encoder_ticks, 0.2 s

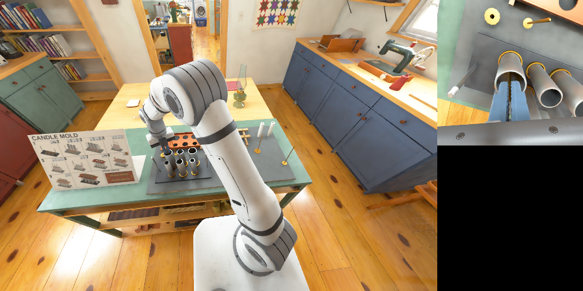R joints -38 33 98 0 49 14, 497 342 162, 1 0 -100, 41 -91 0, 3. Torso joints 511. Base. Head -7 49. Camera 1 141 739, 65 -8 -75, -12 -99 0
1614,2421,3159,2044,2610,2211,3,511,0,0,2048,1968,2605

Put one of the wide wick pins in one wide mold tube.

1614,2421,3159,2044,2609,2211,18,511,0,0,2048,1970,2605
